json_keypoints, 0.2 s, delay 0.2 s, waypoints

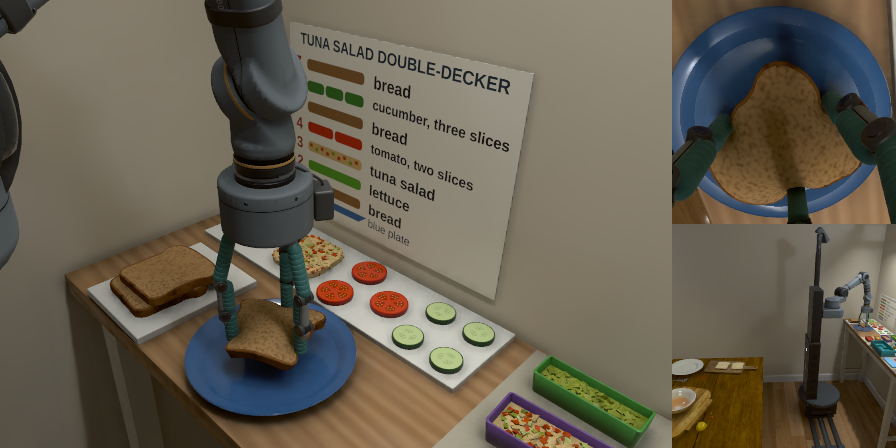R 497 251 52, 0 1 -100, 87 50 1, 82. Camera 153 -199 507, 62 62 -49, 71 -70 1
{"arm": {"points": [496.1, 250.6, 171.7, 452.3, 225.8, 51.4, 540.8, 276.8, 52.0]}}

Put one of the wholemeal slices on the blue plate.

{"arm": {"points": [493.3, 250.6, 145.7, 449.6, 225.8, 25.4, 537.9, 276.7, 26.0]}}
